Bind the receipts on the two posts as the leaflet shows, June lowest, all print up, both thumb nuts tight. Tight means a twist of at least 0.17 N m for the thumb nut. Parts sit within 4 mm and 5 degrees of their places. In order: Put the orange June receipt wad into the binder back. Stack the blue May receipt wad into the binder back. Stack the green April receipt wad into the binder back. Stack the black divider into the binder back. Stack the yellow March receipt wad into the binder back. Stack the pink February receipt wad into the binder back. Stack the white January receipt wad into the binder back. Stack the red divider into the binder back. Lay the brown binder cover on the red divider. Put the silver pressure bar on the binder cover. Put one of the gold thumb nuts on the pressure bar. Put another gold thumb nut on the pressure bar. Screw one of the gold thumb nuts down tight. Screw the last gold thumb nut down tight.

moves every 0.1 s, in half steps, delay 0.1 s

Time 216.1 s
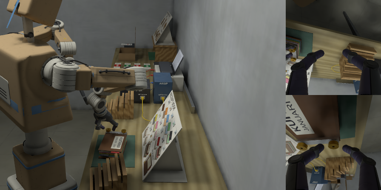C522 R461695614515585551404501528040t500471646i500528646e495609558 L427675651532594511468500595040t500528646i500472647e383586684

R497406499e497418517
R499416498e497428509
R499436498e496444505
R499468498
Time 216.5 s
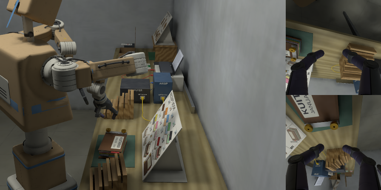C522 R461678614515585551404500528040t500471646i500528646e495594560 L427675651532594511468500595040t500528646i500472647e383586684

R499486498
hold
hold
hold
B500500493
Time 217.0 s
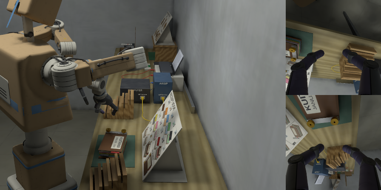C522 R461675614515585551404501528040t500471646i500528646e494590561 L427675651532594511468500595040t500528646i500472647e383586684

B501499480
B502498465
B503498452
B504497440
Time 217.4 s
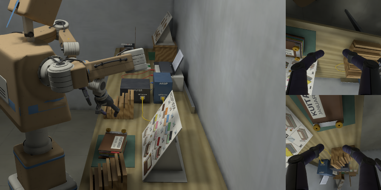C522 R465675608519585549406501535040t500471646i500528646e494590555 L434675647533594509475500597040t500528646i500472647e390586684

B505497432
B505497426
B504497424
B504496426
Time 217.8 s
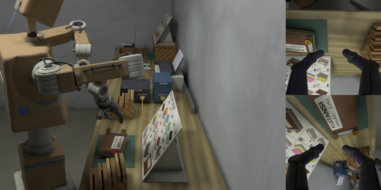C522 R474675591528585545415501553040t500471646i500528646e492590534 L451675636534594502494500600040t500528646i500472647e414586681

B504496430
B504497439
B503498450
B503499462
